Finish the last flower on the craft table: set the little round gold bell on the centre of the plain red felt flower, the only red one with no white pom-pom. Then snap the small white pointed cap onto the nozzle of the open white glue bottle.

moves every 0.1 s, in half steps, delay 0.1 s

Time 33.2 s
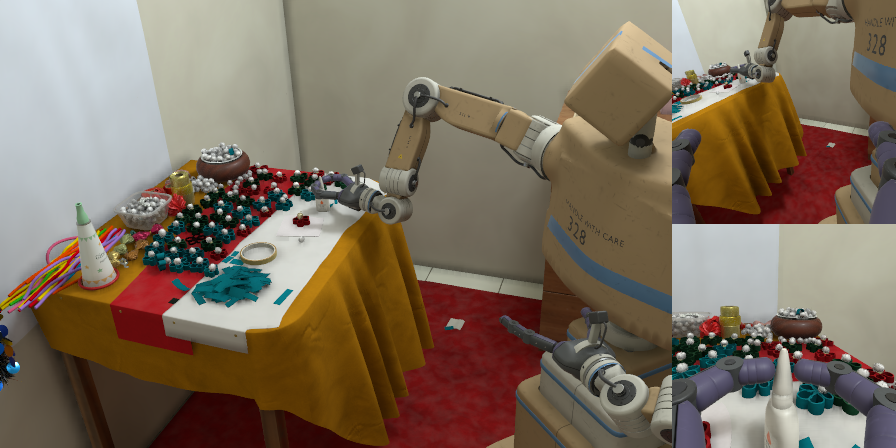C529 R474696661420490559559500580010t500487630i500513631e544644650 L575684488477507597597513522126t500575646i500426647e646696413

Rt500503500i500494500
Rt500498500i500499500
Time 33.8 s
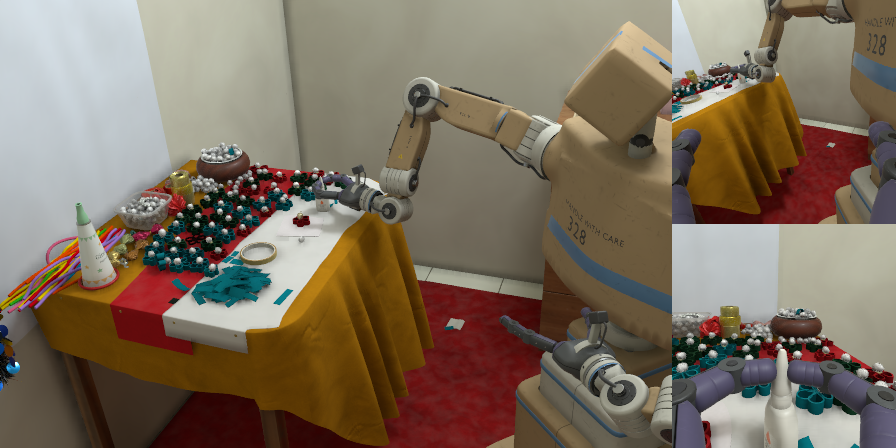C529 R474696661420490559559500580004t500488629i500509629e544644650 L575684488477507597597513522126t500575646i500426647e646696413

Rt500508496i500488494
hold
hold
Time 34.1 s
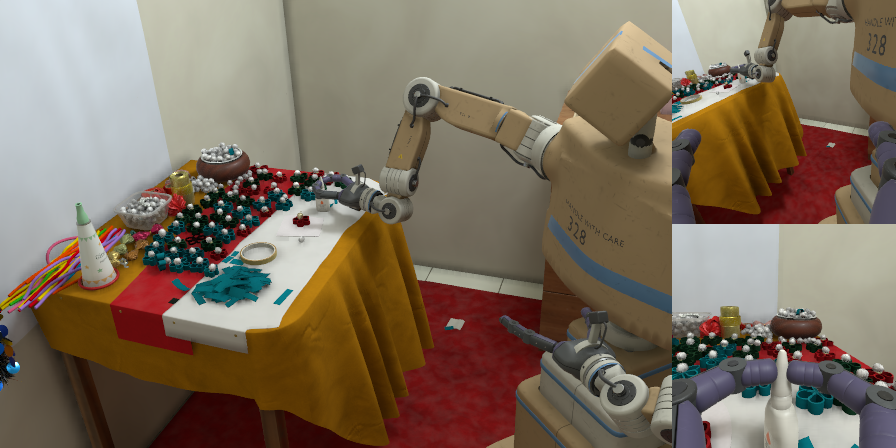C529 R474696660420490559559500580004t500488629i500509629e544644650 L575684488477507597597513522126t500575646i500426647e646696413

hold
R502506500
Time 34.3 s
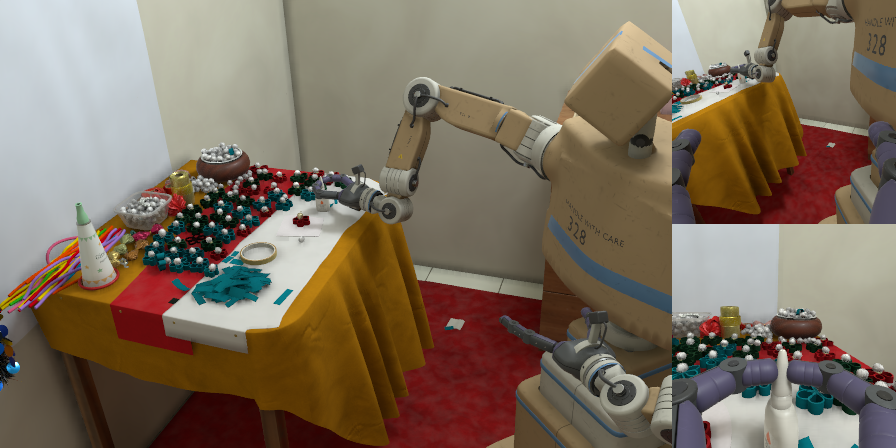C529 R474696660420490559559500580004t500488629i500509630e544644650 L575684488477507597597513522126t500575646i500426647e646696413

R502510500
R502512502
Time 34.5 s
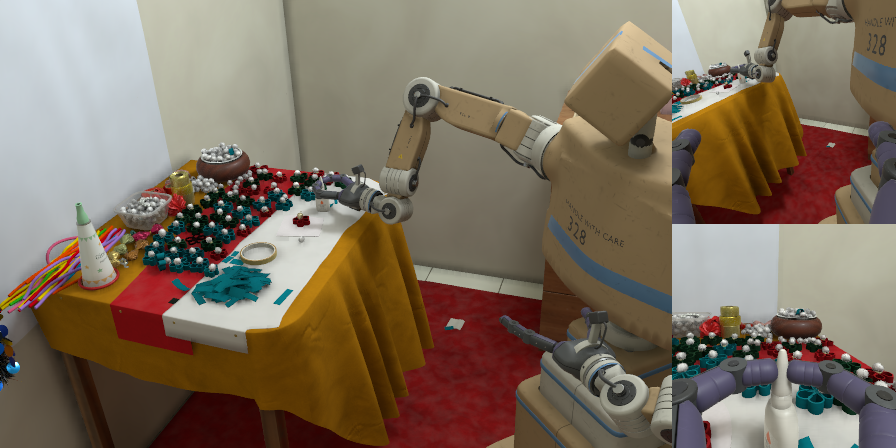C529 R474696660420490559559500580004t500488629i500509630e544644649 L575684488477507597597513522126t500575646i500426647e646696413

R502514502
R502518502
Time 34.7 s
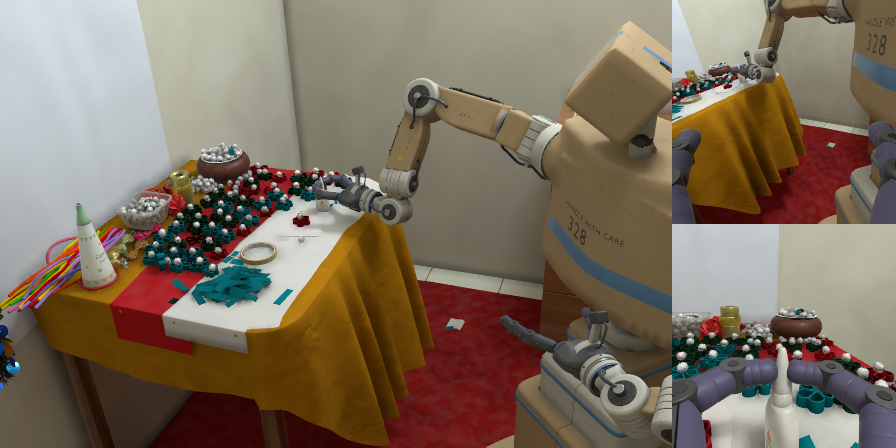C529 R474697660420490559560501580004t500488629i500509630e544644649 L575684488477507597597513522126t500575646i500426647e646696413

R502518502
R502518502
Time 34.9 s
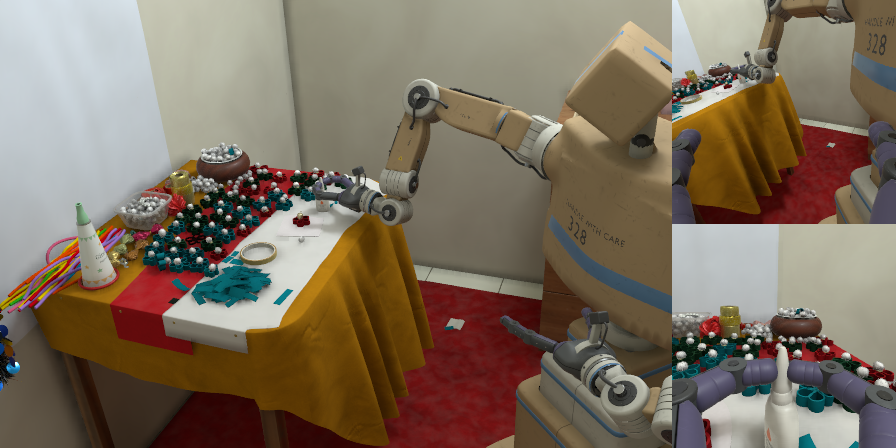C529 R474697660420490559560501580005t500488629i500509630e543645649 L575684488477507597597513522126t500575646i500426647e646696413

R502510500
hold
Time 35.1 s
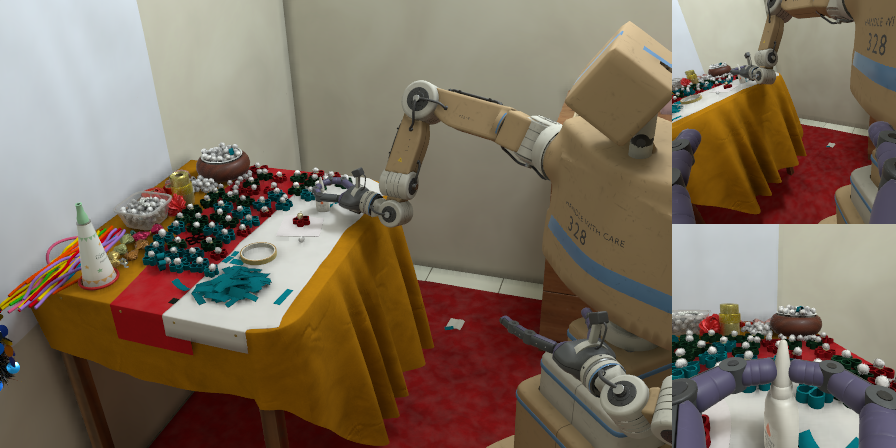C529 R474698661420490559560500580005t500488630i500510631e543645649 L575684488477507597597513522126t500575646i500426647e645696413

hold
R502502502
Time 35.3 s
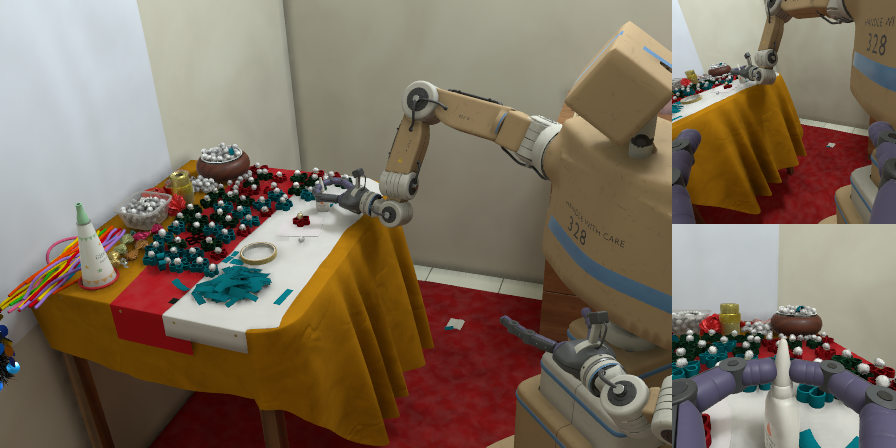C529 R474698660420490559560500580005t500488630i500510631e543645649 L575684488477507597597513522126t500575646i500426647e645696413

R502496502
R502492502
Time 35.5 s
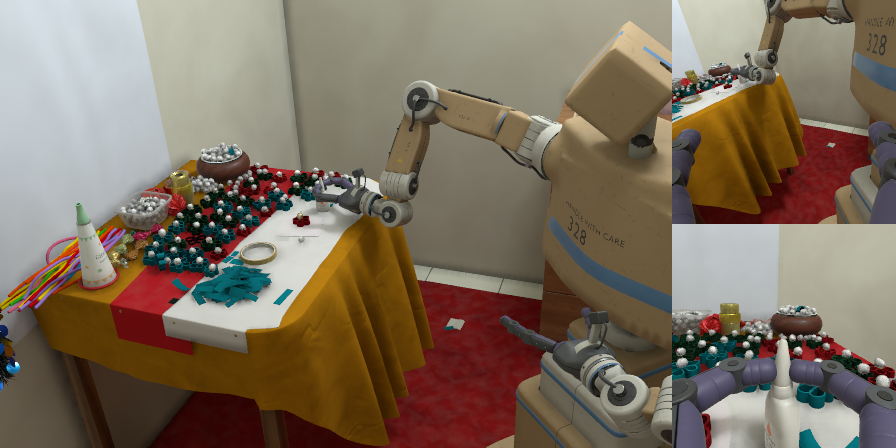C529 R474698660420490559559500580005t500488630i500510631e543645649 L575684488477507597597513522126t500575646i500426647e646696413

R502490502
R502492500
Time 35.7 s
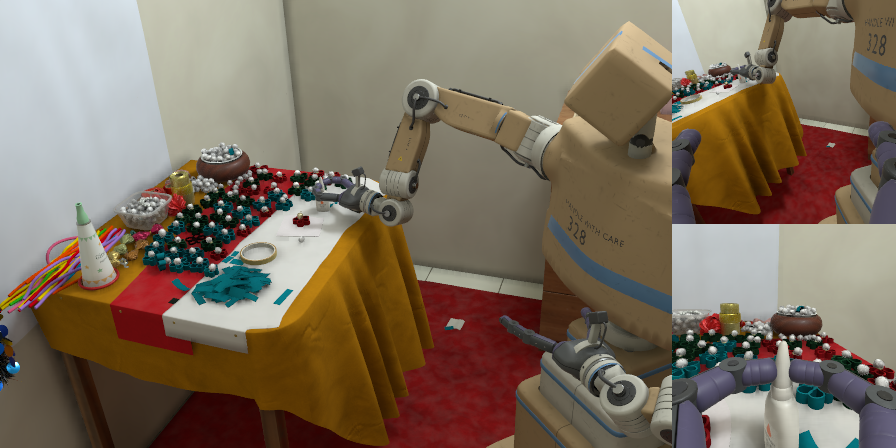C529 R474697661420490559559500580005t500488630i500510631e544644649 L575684488477507597597513522126t500575646i500426647e646696413

hold
hold
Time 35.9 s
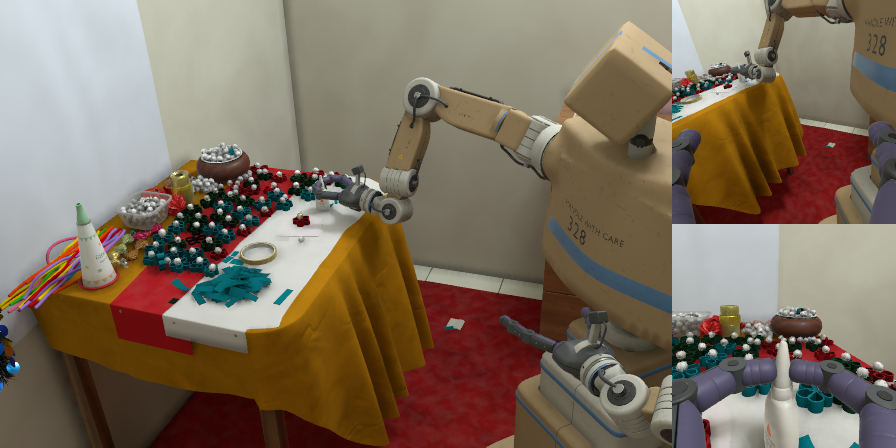C529 R474696660420490559559500580005t500488630i500510631e544644650 L575684488477507597597513522126t500575646i500426647e646696413

hold
R502506502
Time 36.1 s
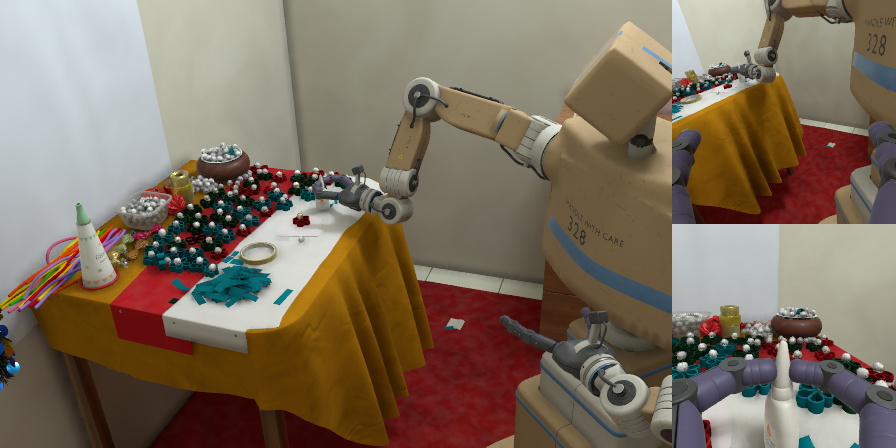C529 R474696660420490559559500580005t500488630i500510631e544644650 L575684488477507597597513522126t500575646i500426647e646696413

R502512502
R500510500
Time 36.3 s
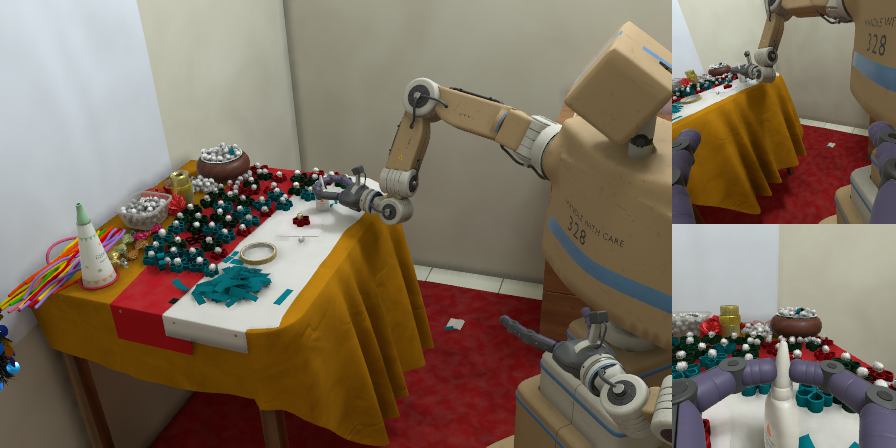C529 R474697661420490559559500580005t500488630i500510631e544644649 L575684488477507597597513522126t500575646i500426647e646696413

hold
hold
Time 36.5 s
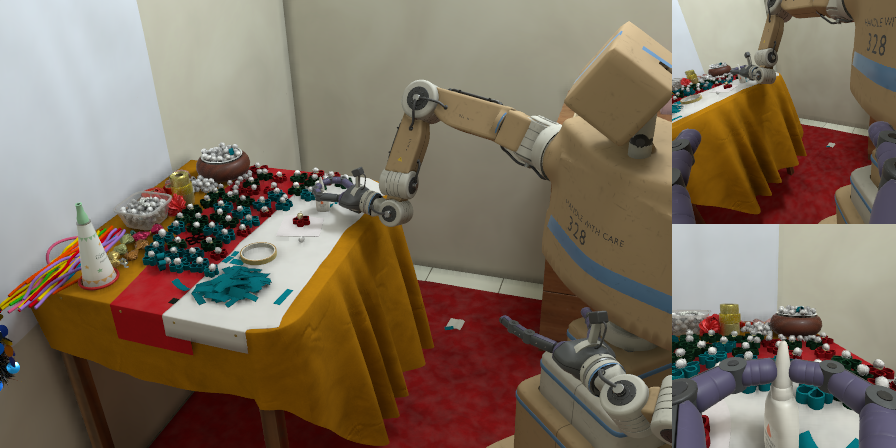C529 R474698661420490559559500580005t500488630i500510631e543645649 L575684488477507597597513522126t500575646i500426647e646696413

hold
Rt500504498i500493496
Rt500499500i500499500
Rt500498500i500502500
Rt500496500i500504500
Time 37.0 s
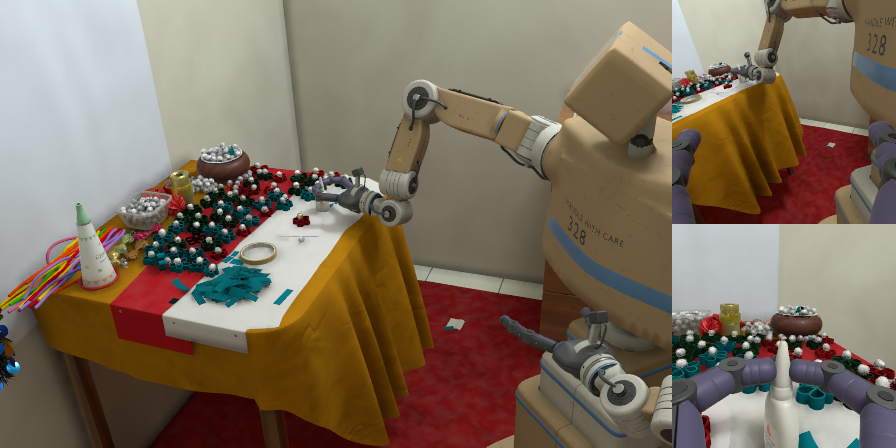C529 R474698661420490559559500580008t500486630i500511631e543645649 L575684488477507597597513522126t500575646i500426647e646696413

Rt500490499i500512499
Rt500486501i500515499
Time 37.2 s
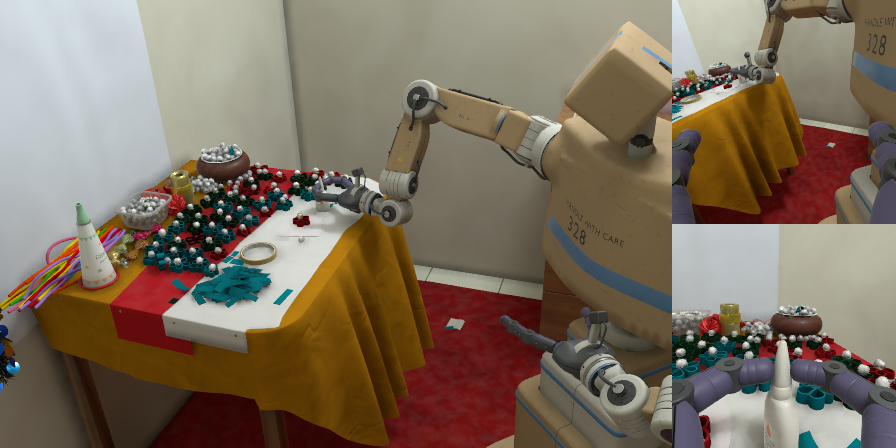C529 R474698661420490559559500580012t500484630i500513631e543645649 L575684488477507597597513522126t500575646i500426647e646696413

Rt500492501i500511500
Rt500498500i500505500
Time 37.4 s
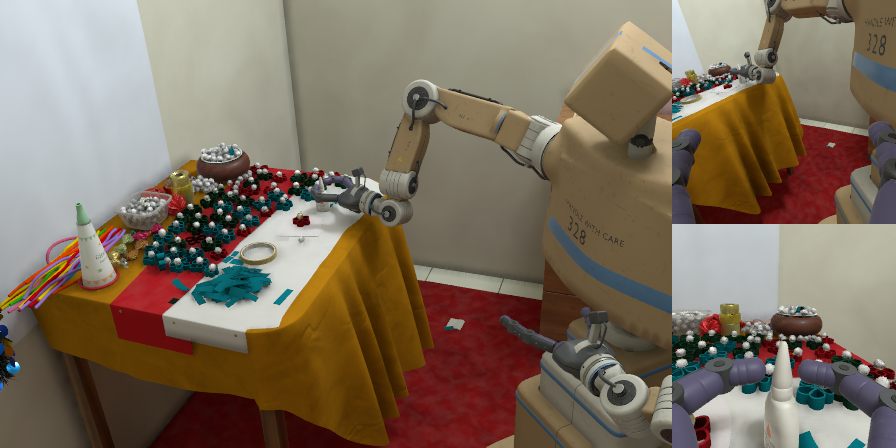C529 R474698661420490559559500580032t500474630i500523630e543645649 L575684488477507597597513522126t500575646i500426647e646696413

hold
hold
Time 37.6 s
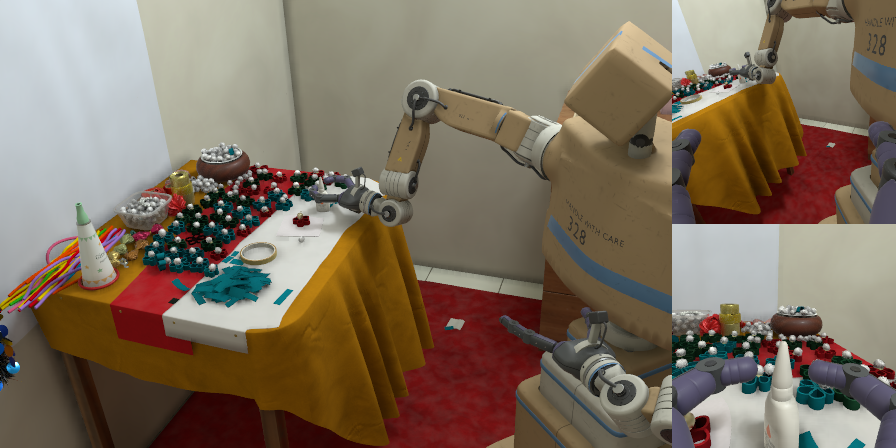C529 R474698661420490559559500580034t500474630i500525631e543645649 L575684488477507597597513522126t500575646i500426647e646696413

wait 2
R509500496
R522496487
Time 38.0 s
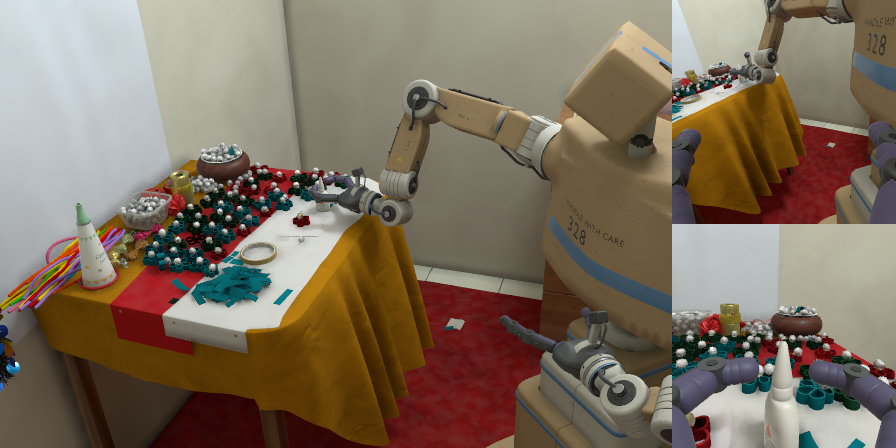C529 R474698660420490559559500580034t500475630i500525631e544645649 L575684488477507597597513522126t500575646i500426647e646696413

R532484477
R538466469502498500500
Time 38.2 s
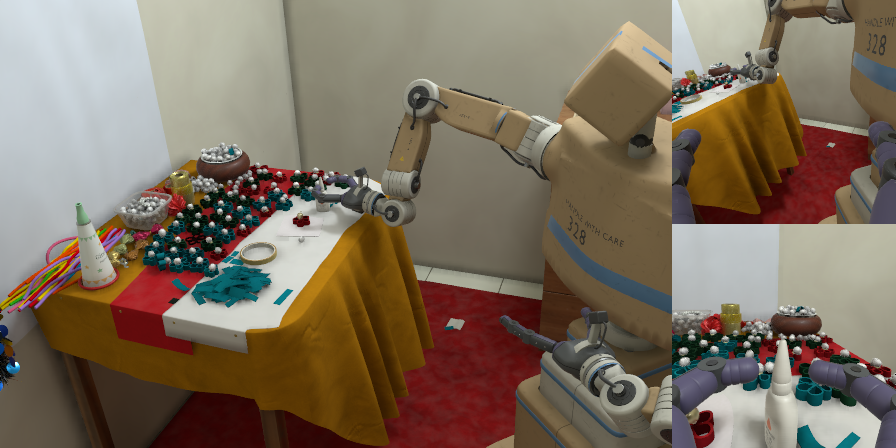C529 R477696658420490559559500580034t500475630i500525631e545644651 L575684488477507597597513522126t500575646i500426647e646696413

R537448465502498498500
R533430464502496498500
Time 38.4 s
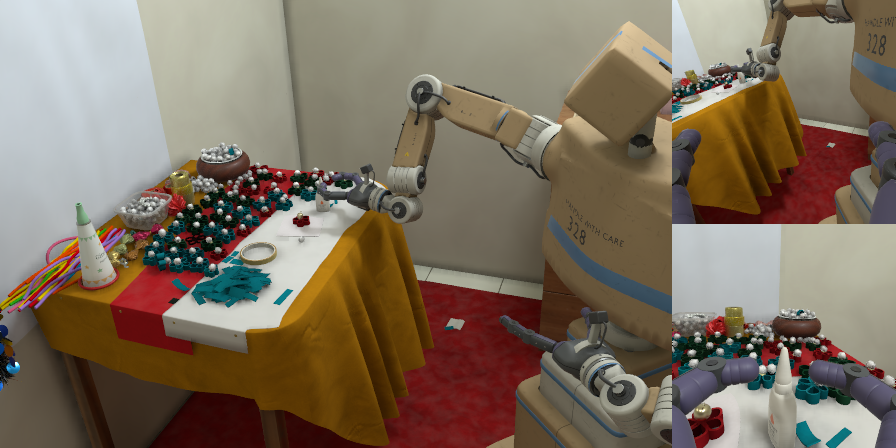C529 R481691654419491558559499581034t500475630i500525631e548642654 L575684488477507597597513522126t500575646i500426647e646696413

R528424467500494498500
R525430472e547486537
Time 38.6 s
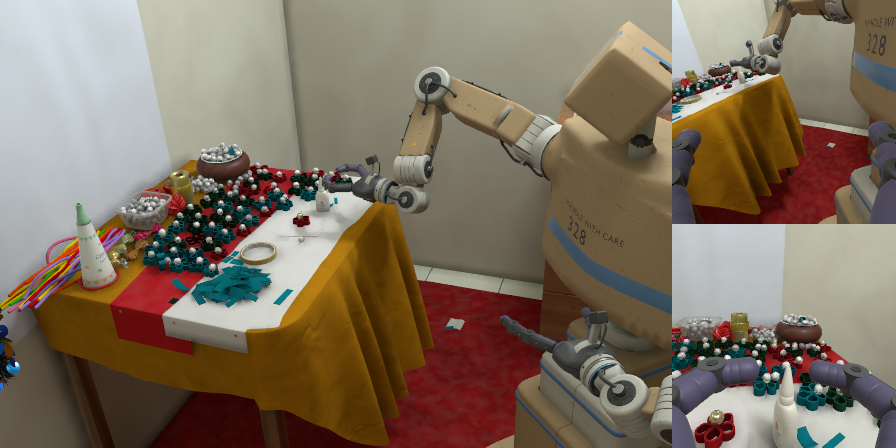C529 R484683650418492556557499582034t500475630i500525631e554640658 L575684488477507597597513522126t500575646i500426647e646696413

R516452480502498500500e532498524
R508478490
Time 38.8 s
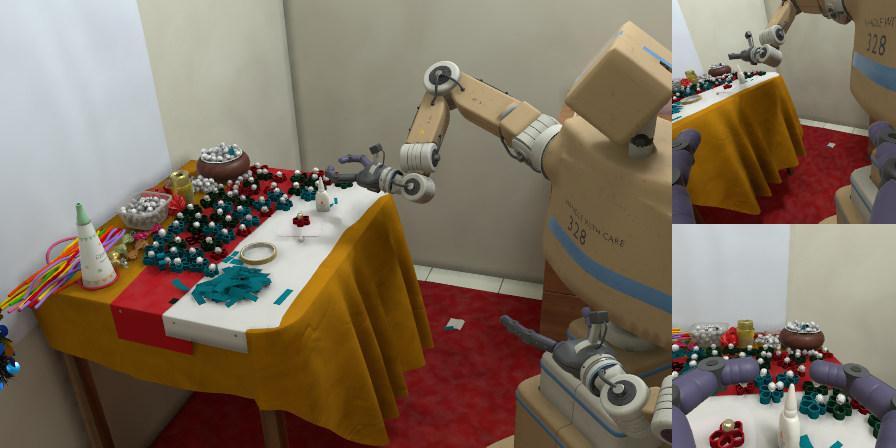C529 R486677648417493556556498583034t500475630i500525631e558640661 L575684488477507597597513522126t500575646i500426647e646696413

hold
hold
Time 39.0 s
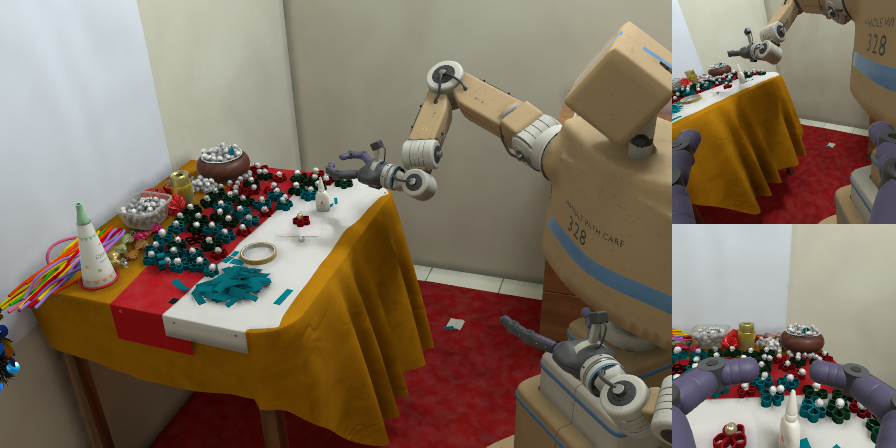C529 R486677648417492556556498583034t500475630i500525631e558640662 L575684488477507597597513522126t500575646i500426647e645696413

hold
hold
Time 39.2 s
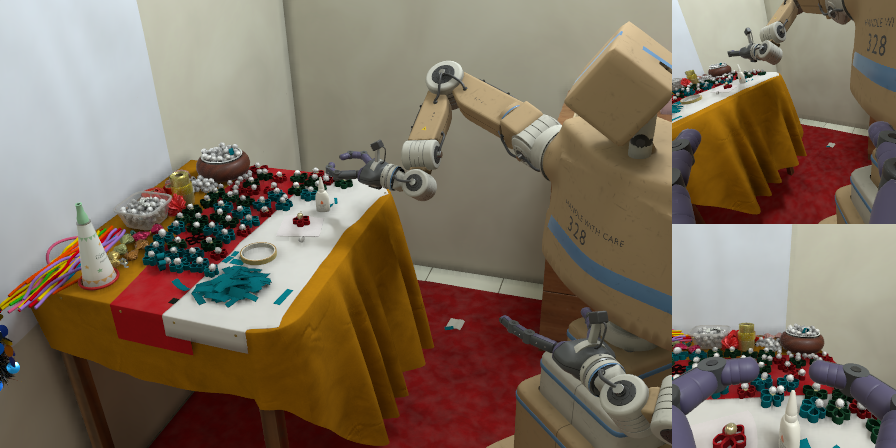C529 R486677648417492556556498583034t500475630i500525631e558640661 L575684488477507597597513522126t500575646i500426647e645696413

hold
hold
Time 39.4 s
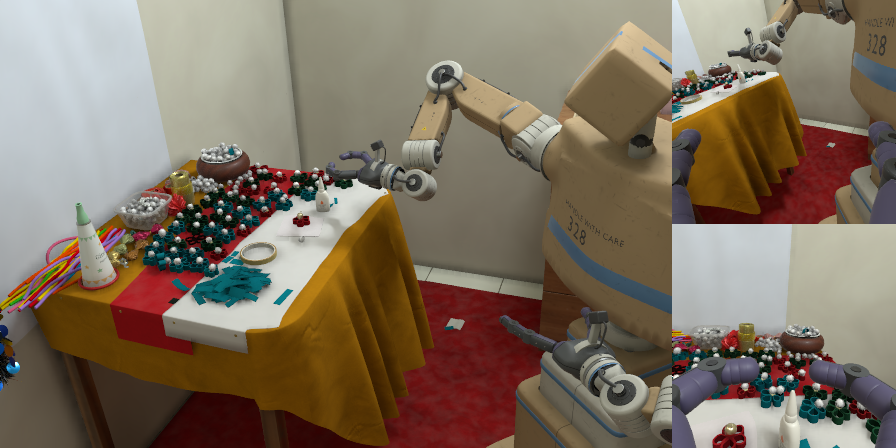C529 R486677648417492556556498583034t500475630i500525631e558640661 L575684488477507597597513522126t500575646i500426647e645696413

hold
hold
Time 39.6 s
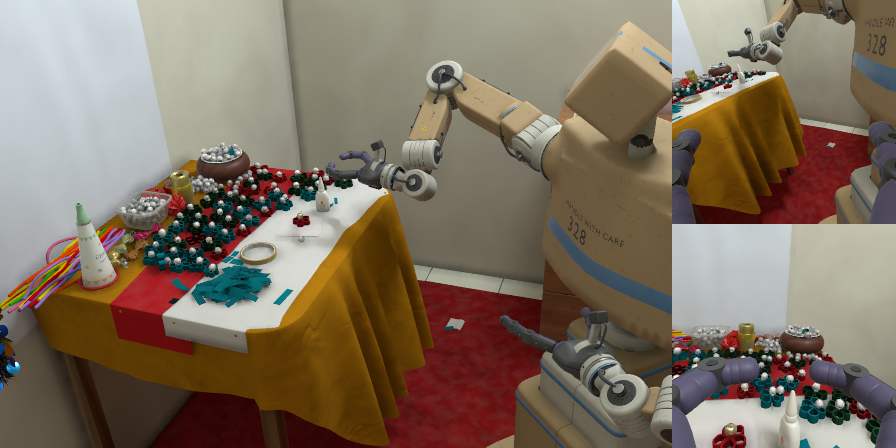C529 R486677648417492556556498583034t500475630i500525631e558640661 L575684488477507597597513522126t500575646i500426647e645696413

hold
hold
